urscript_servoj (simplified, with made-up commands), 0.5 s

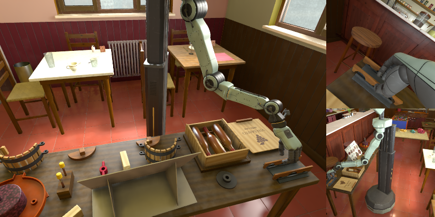R joints 36 24 70 -14 -55 29, 620 -419 69, 11 -1 -99, 50 -86 6, 24, tips 20 35 149, 27 78 150, 5 78 150, -16 78 145. Torso joints 704. Base. Camera 93 -1185 810, -11 82 -57, 99 15 2
servoj([0.6344, 0.4171, 1.2225, -0.2363, -0.9632, 0.5012])
rq_move(203)
set_thumb([0.020, 0.035, 0.149])
set_index([0.027, 0.078, 0.150])
set_middle([0.005, 0.078, 0.150])
set_ring([-0.016, 0.078, 0.145])
set_torso([0.704])
set_base([0.000, 0.000, 0.0000])

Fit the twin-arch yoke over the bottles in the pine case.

servoj([0.6349, 0.4243, 1.1302, -0.2527, -0.8782, 0.5281])
rq_move(217)
set_thumb([0.020, 0.035, 0.148])
set_index([0.027, 0.077, 0.150])
set_middle([0.005, 0.075, 0.149])
set_ring([-0.016, 0.077, 0.145])
